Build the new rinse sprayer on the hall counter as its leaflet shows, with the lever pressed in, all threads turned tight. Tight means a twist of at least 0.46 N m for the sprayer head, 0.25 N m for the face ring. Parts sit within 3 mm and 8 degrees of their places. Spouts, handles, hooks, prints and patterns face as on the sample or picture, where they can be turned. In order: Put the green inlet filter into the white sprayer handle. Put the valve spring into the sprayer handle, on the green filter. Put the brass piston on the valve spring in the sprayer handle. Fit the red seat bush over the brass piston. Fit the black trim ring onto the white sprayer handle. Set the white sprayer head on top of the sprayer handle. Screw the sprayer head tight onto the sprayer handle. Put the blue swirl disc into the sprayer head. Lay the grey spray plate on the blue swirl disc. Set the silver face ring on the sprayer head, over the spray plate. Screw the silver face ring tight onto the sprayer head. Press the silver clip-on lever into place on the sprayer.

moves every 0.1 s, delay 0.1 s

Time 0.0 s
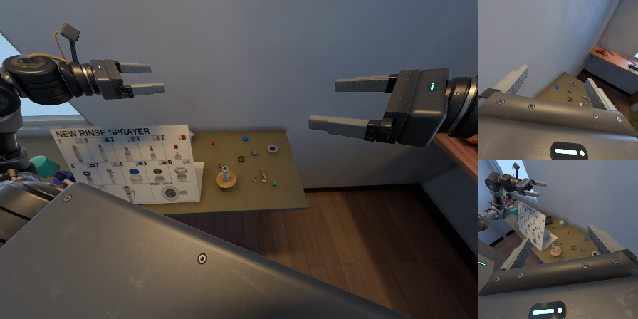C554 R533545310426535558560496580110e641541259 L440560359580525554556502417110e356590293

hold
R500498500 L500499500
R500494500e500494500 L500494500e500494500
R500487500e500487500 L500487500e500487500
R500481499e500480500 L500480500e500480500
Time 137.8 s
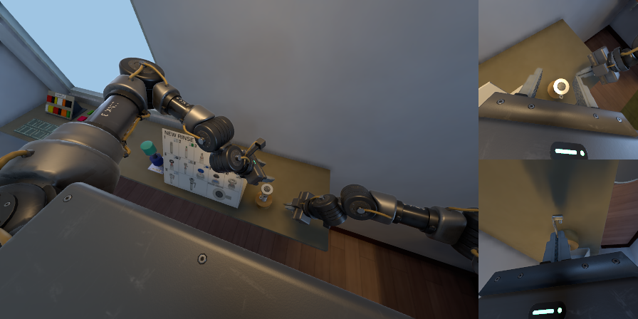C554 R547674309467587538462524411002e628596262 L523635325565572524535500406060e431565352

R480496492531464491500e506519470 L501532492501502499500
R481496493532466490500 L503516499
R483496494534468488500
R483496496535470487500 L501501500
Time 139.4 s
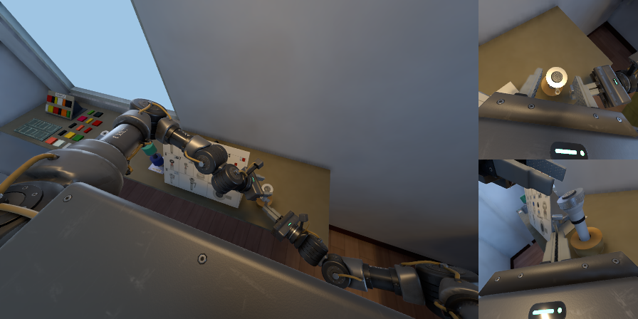C554 R521667307433513574574517565002e617624241 L524649320567571523532500405060e425586346

R484498516520499489500
R490499511510500495500
R497500504503500498500
hold
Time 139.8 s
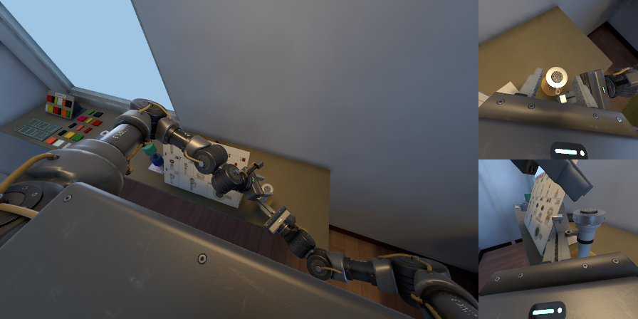C554 R515666313433500574573483566002e609628245 L524649320567571523532500405060e425586346

hold
hold
hold
R502505503500501500500 L504508502
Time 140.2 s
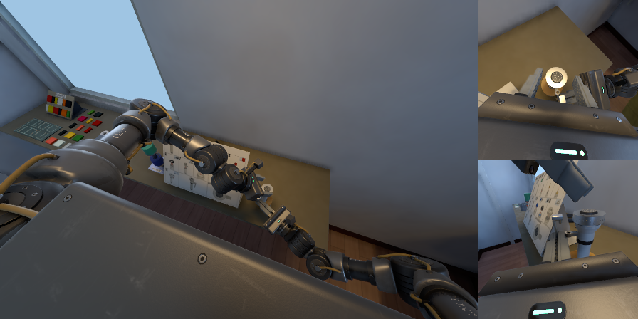C554 R515666313433501574573483566002e609628245 L524649320567571523532500405060e425586346

R505509506 L508515503
R506510507500502500500 L509518502
R506508506 L506515502
R504506503 L503510501
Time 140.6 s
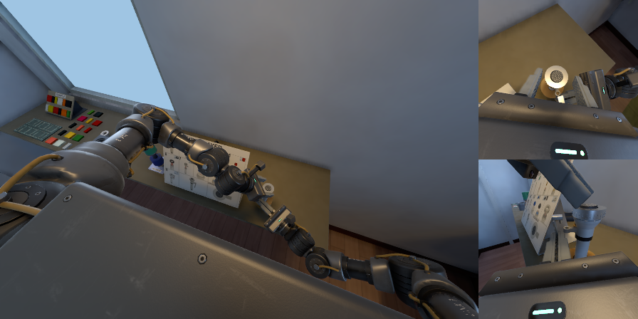C554 R517669314434500575574483565002e608629245 L526654321567571523532500405060e426590345

hold
hold
hold
R500500500 L500500499500501500481
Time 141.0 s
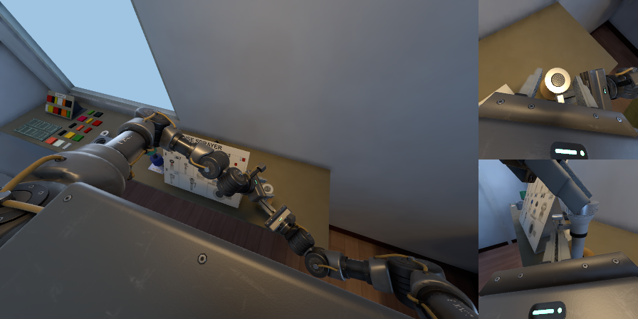C554 R518670315434501576574483565002e607629244 L527656321567571523532500405060e426592344

hold
L500500500500500500500
hold
hold
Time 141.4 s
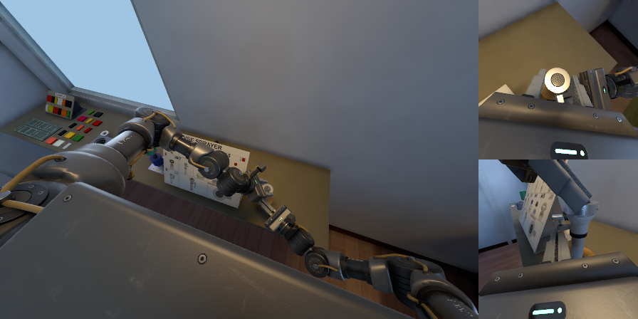C554 R518670315434501576574483565002e607629244 L527656321567571522532500405047e426592344

hold
L500501500
L500502500
L500503500
L500504500
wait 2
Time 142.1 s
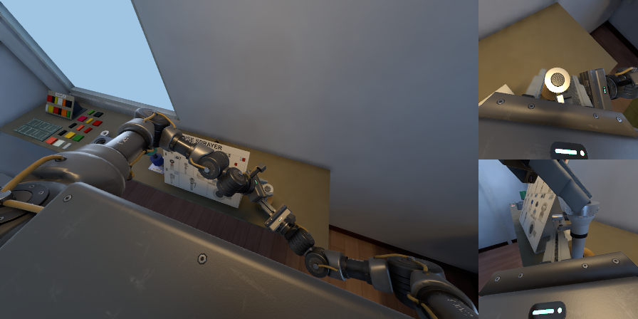C554 R518670315434501576574483565002e607629245 L527656321567570523532500405047e426593344

R500501501
R500502501
R501504501
R501505501
R501505501
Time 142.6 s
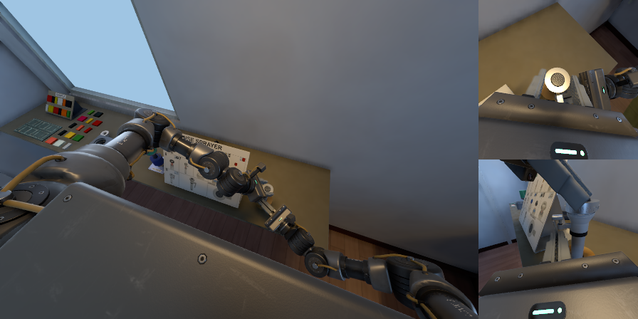C554 R518671316434501576574483565002e607630245 L527656321567570523532500405047e426593344

R500506500
R500507500500500500500
R499506501
R500506500
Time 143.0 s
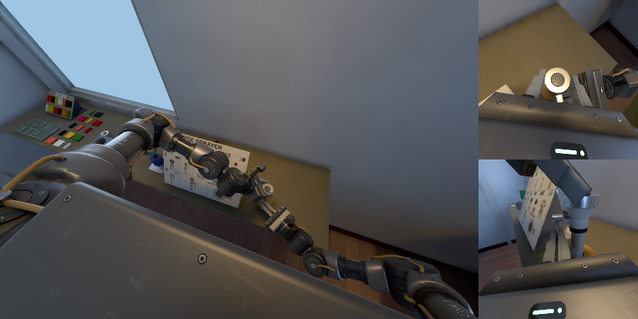C554 R518672316434499575574483565002e606631244 L527656321568570523532501405047e426593344

R500507500
hold
hold
R500502501e502497505
R500499501
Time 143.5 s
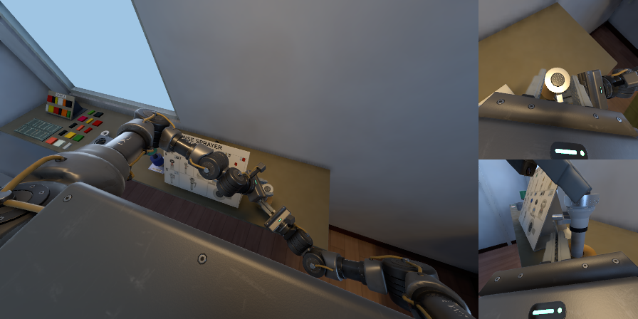C554 R518673316435499576575483564002e605631244 L527656321568570523531501405047e425593344

hold
L500504500
hold
hold
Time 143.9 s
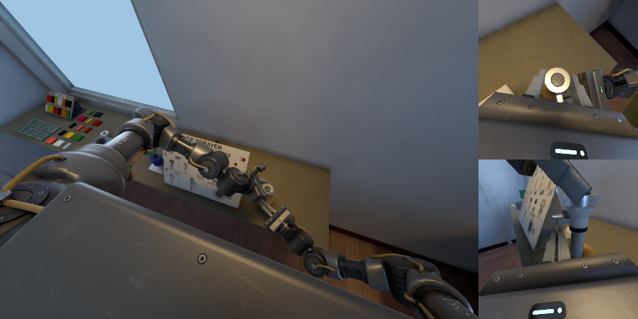C554 R518673315434500576574483565002e606630245 L527656321568570523532500405047e425593343

R500499500500500500511 L500504500499500501513
hold
hold
R500500500 L500501499
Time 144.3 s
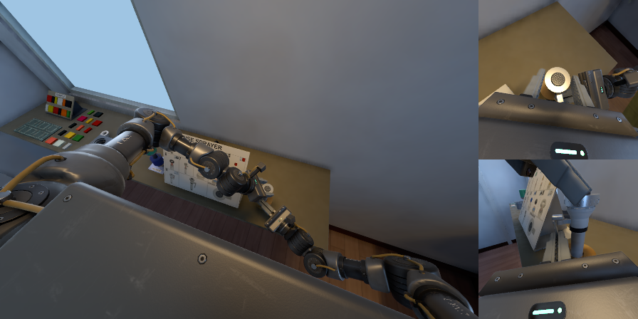C554 R518672315434500576574483565008e606630245 L527657321567571522531500405058e426592344

hold
hold
hold
hold
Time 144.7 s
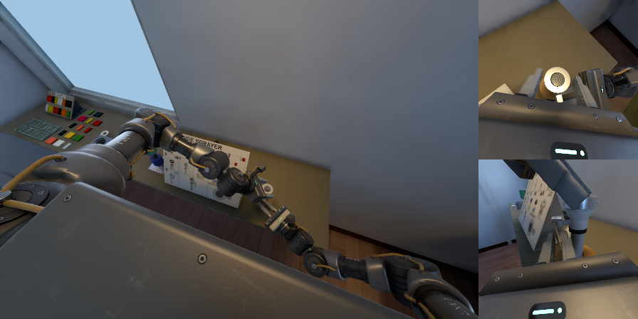C554 R518672316434500576574483565013e606630245 L527657321567571522532500405060e426593344

R506501493 L495489499
R513501485 L489476497e496478509
R522501474 L482461494e496462514
R528500467 L479455492e501450516
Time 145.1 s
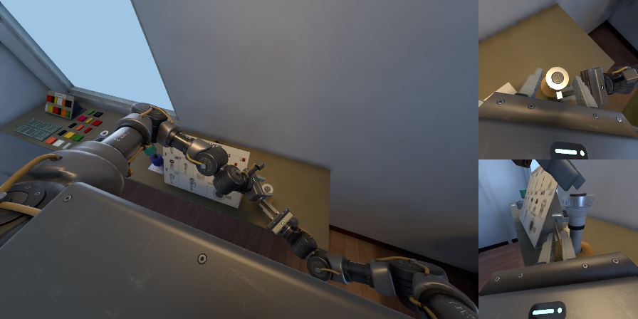C554 R521672312434501576574483565013e608629243 L524650320567571522532500405060e425589345

R531500464 L481459493e504451514
R530501466 L487470495e507459511
R523501474 L494486498e506477506
R515500483 L498496500500500500500e503490502
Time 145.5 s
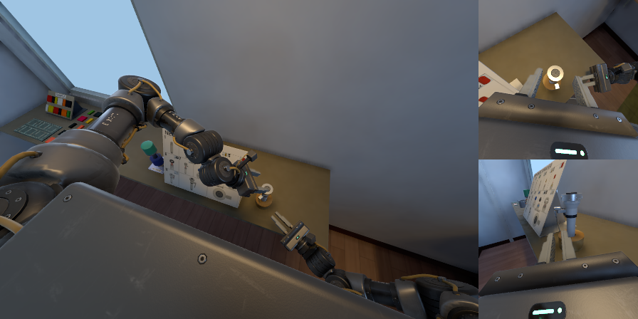C554 R533672298434501576574483565013e617626234 L517635318567571522532500405060e425571351

R507500492 Le501498500
hold
hold
hold
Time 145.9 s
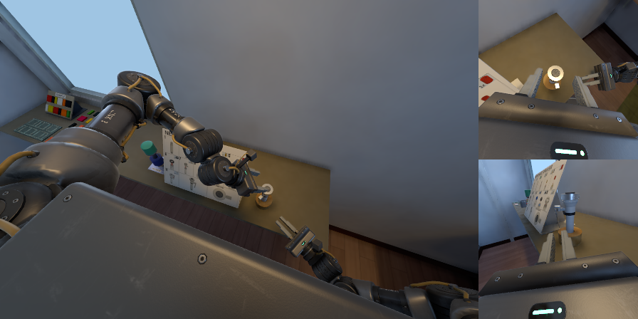C554 R536672295434500575574483565013e621624230 L517635318567571522532500405060e426569351

hold
L500500500
hold
hold
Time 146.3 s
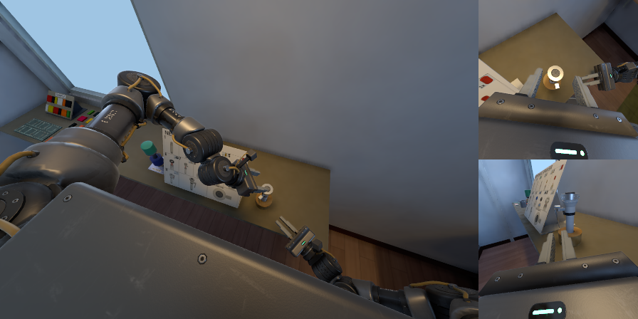C554 R536672295434500575574483565013e620624230 L517635318567571522532500405060e426569351

hold
hold
hold
hold
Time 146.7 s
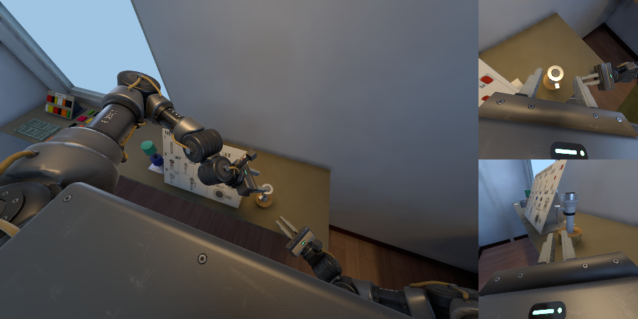C554 R536672295434500575574483565013e620624230 L517635318567571522532500405060e426568351

hold
hold
hold
hold
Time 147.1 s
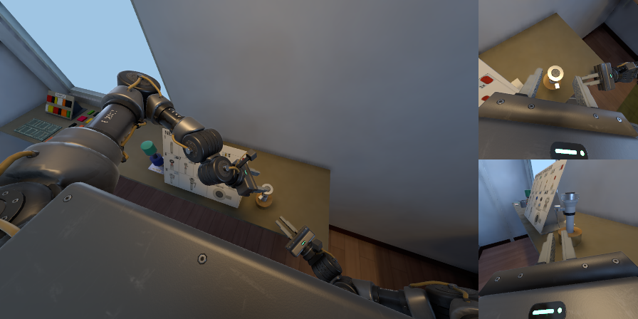C554 R536672295434500575574483565013e620624230 L517635318567571522532500405060e426568351

done
